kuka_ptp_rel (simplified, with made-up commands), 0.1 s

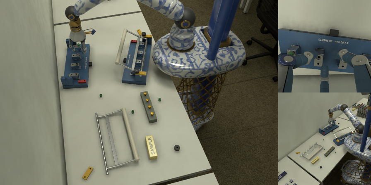R joints 16 53 2 70 -2 57 -72, 623 -149 112, 0 0 -100, 53 85 0, 33, tips 0 -25 147, 21 13 147, -21 12 146. Torso joints 574. Base. Camera 575 1054 1158, -15 -60 -78, -97 25 0

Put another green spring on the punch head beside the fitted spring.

PTP_REL {A1 -1.85, A2 -1.54, A3 0.48, A4 3.27, A5 -0.45, A6 -1.55, A7 0.69}
GRIP(33.6)
